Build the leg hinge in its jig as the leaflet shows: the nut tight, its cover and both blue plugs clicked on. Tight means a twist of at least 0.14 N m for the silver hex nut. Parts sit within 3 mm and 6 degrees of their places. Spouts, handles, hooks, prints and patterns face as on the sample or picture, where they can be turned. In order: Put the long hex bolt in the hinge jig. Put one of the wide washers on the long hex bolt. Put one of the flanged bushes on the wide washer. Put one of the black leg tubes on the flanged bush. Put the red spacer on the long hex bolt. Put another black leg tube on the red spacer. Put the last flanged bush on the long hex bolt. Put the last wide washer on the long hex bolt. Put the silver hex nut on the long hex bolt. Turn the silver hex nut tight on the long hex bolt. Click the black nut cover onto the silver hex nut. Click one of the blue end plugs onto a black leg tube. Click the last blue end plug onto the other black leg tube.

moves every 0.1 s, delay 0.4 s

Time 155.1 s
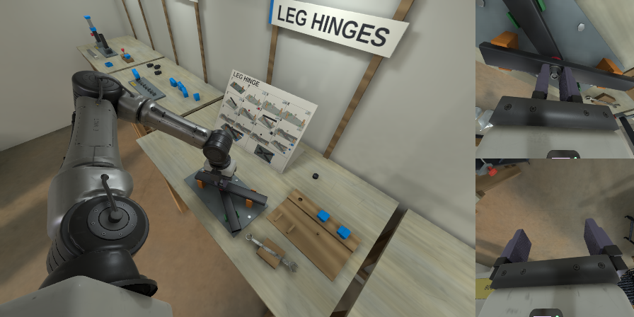C549 R565598161500600500537500407094e539562084 L485644349500600500597500477021e411565360 E568549

L500500500500495500500
hold
hold
hold
hold
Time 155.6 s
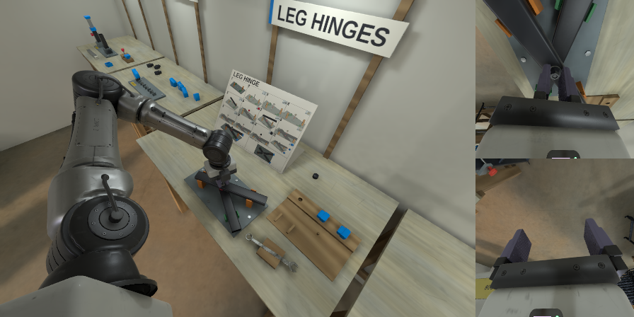C549 R565598161500600500537500407094e539562084 L485644349500600500590500543013e411565360 E568549

hold
L500500500500524500500e499504500
L500500500500548500500
L500500500500558500500
L500500500500559500500
L500500500500560500500
L500500500500560500500
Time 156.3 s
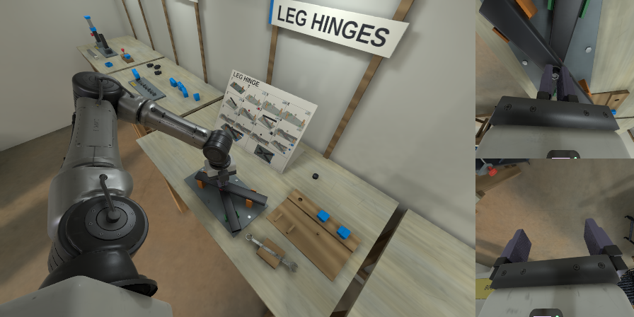C549 R565598161500600500537500407094e539562084 L485645349500600500598500522012e411566360 E568549

L500500500500559500500
L500500500500559500500
L500500500500559500500
L500500500500560500500
L500500500500560500500e499503500
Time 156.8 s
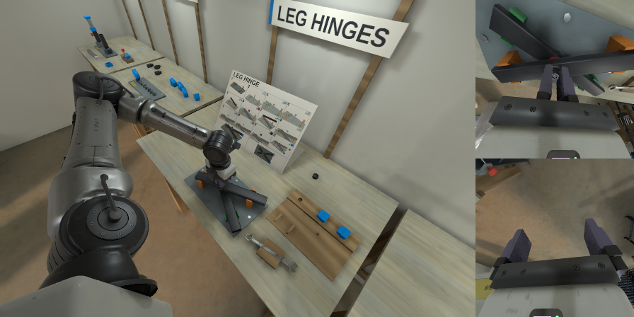C549 R565598161500600500537500407094e539562084 L485645349500600500565500424012e411565360 E568549

L500500500500559500500
L500500500500559500500
L500500500500559500500
L500500500500560500500
L500500500500560500500
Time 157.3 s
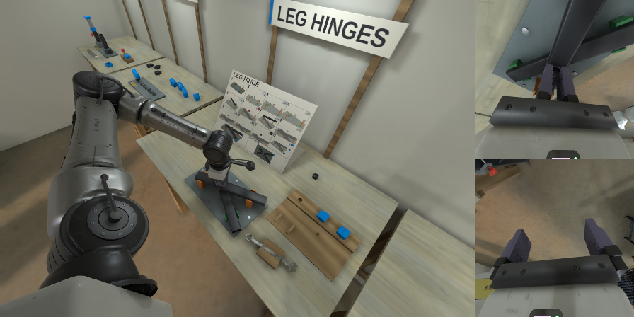C549 R565598161500600500537500407094e539562084 L485645349500600500464500407012e411565360 E568549

L500500500500559500500
L500500500500559500500
L500500500500560500500
L500500500500560500500
L500500500500560500500
